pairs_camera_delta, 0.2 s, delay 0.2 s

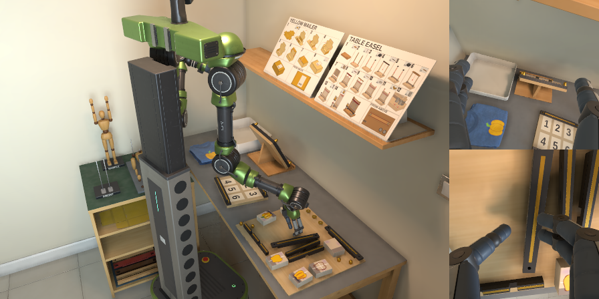R 317 368 1729, 16 86 48, 41 39 -83, 33, tips 0 -26 146, 12 24 147, -12 24 147. L -29 -426 2107, 76 26 59, 52 32 -80, 126, tips 0 75 145, 12 -74 147, -12 -74 147. Base. Camera 1268, -3 -86 -50

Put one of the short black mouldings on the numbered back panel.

R: position x=+8 y=+15 z=-14 rotation rx=+3.3 ry=+6.7 rz=+7.9 grip=-1 thumb thumb_x=+0 thumb_y=+0 thumb_z=+0 index index_x=+0 index_y=+0 index_z=+0 middle middle_x=+0 middle_y=+0 middle_z=+0 | L: position x=+0 y=+0 z=+0 rotation rx=+0.1 ry=+0.0 rz=+0.0 | base forward=+0 left=+0 turn_left=+0.0
